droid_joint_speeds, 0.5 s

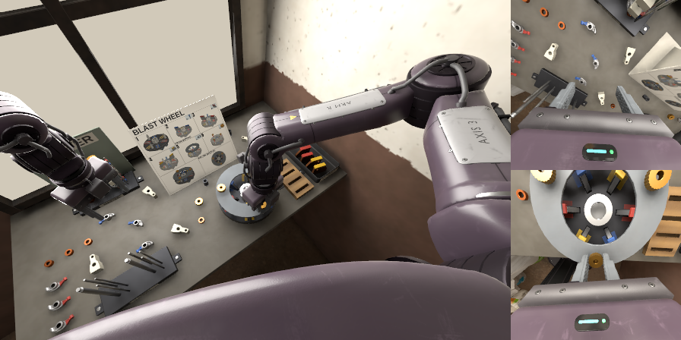R joints 91 30 -110 114 -72 -7 141, 382 -90 906, 0 0 -100, 52 -85 0, 26. L joints 120 60 -130 112 -72 8 12, 437 306 984, 0 0 -100, 81 -59 0, 78. Torso joints 781. Base. Camera 126 -14 1480, 55 -12 -83, -21 -98 0

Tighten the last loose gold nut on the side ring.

[-0.03, 0.00, 0.02, -0.01, -0.02, -0.02, 0.21, 0.63, 0.00, 0.00, 0.00, 0.00, 0.01, 0.00, 0.00, 0.29, 0.002, 0.000, 0.000, 0.000]
